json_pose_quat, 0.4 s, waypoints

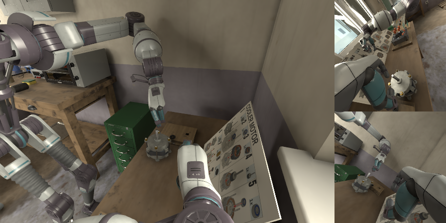R 770 -64 168, -9 56 -82, -14 81 57, 19, tips 24 31 133, 25 86 135, 8 54 93. L 597 170 145, 9 2 -100, -43 90 -2, 22, tips 24 -29 133, 25 -87 135, 8 -54 93. Base. Camera 811 -359 535, -27 82 -51, 96 28 -4
{"right": {"position": [0.770, -0.064, 0.168], "rotation": [0.024, 0.080, -0.951, -0.296], "gripper": 0.019, "thumb": [0.024, 0.031, 0.133], "index": [0.025, 0.086, 0.135], "middle": [0.008, 0.054, 0.093]}, "left": {"position": [0.597, 0.170, 0.145], "rotation": [0.046, -0.222, 0.974, 0.001], "gripper": 0.022, "thumb": [0.024, -0.029, 0.133], "index": [0.025, -0.087, 0.135], "middle": [0.008, -0.054, 0.093]}, "base": [0.000, 0.000, 0.000]}

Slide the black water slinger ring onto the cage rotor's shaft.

{"right": {"position": [0.771, -0.064, 0.170], "rotation": [0.024, 0.081, -0.951, -0.296], "thumb": [0.024, 0.030, 0.133], "middle": [0.008, 0.055, 0.093]}, "left": {"position": [0.630, 0.207, 0.136], "rotation": [0.005, -0.432, 0.902, 0.000], "thumb": [0.024, -0.028, 0.133], "middle": [0.008, -0.055, 0.092]}}
